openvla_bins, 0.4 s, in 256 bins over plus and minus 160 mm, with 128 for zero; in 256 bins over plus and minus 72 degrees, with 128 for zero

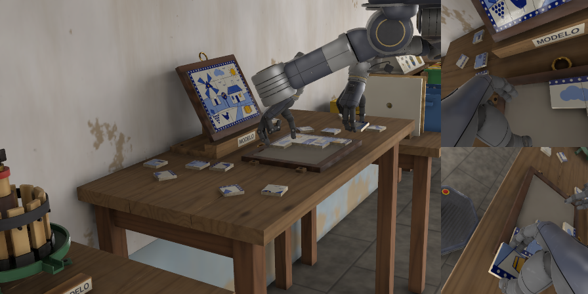R 453 -77 1842, 21 88 43, -64 46 -61, 49, tips 15 12 124, 24 77 125, 7 77 125, -10 43 56, -22 42 51. L 185 -30 1737, 22 94 25, 97 -19 -15, 68, tips 15 -5 125, 24 -88 125, 6 -88 126, -10 -40 66, -22 -39 60. Base. Camera 522, -5 -96 -27

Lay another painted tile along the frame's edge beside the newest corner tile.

103 138 100 129 185 149 92 128 128 128 128 128 128 128 128 128 128 128 128 128 128 128 121 139 85 129 192 142 180 128 128 128 128 128 128 128 128 128 128 128 128 128 128 128 128 128 128
